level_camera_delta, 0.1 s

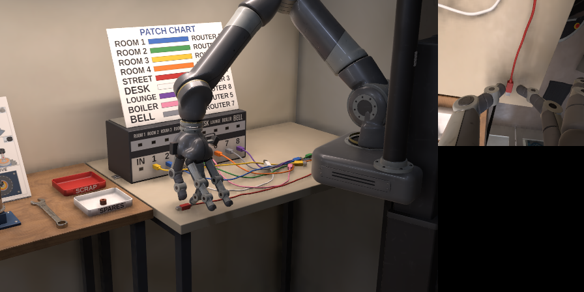R -83 564 1389, -6 100 -5, 68 0 -73, 21, tips 0 -23 176, 30 123 159, 0 21 178, -30 125 157. Base. Camera 604, 0 29 96, 100 0 0

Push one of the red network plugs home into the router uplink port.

R500513501500500500501t500500499i500502498m500501500r500500500 B500500500
